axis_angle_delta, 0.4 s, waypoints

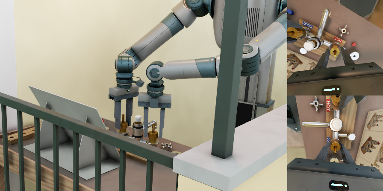R 552 -345 92, 0 0 -100, 96 -28 0, 48. L 583 -182 93, -1 0 -100, -40 91 0, 48. Base. Camera 2038 575 701, -84 -47 -26, -50 87 4

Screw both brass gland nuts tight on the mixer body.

right position: 0.1 0.0 0.0; rotation: -0.01 0.00 1.00 52.4
left position: 0.0 -0.1 0.0; rotation: 0.01 -0.01 1.00 46.4
base: 0.0 0.0 0.0
